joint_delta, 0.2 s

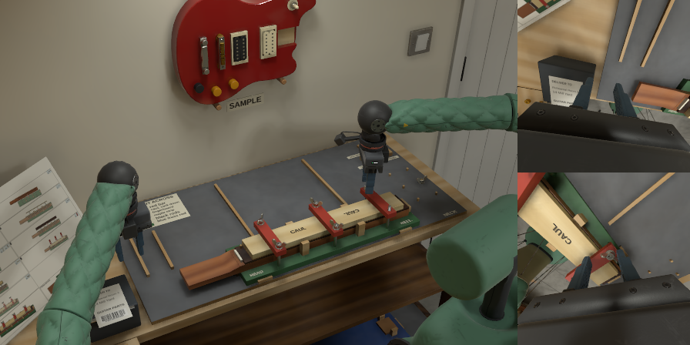R joints 116 46 -101 115 -71 90 2, 671 -160 120, 0 0 -100, 91 -42 0, 46. L joints 108 73 -90 107 100 -105 34, 677 507 134, 0 0 -100, -1 -100 0, 38. Torso joints 485. Base. Camera -478 721 1150, 74 -35 -57, -44 -90 -1

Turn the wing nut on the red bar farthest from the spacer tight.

R499527508528499510440500 L500500500500500500499500 B500500500
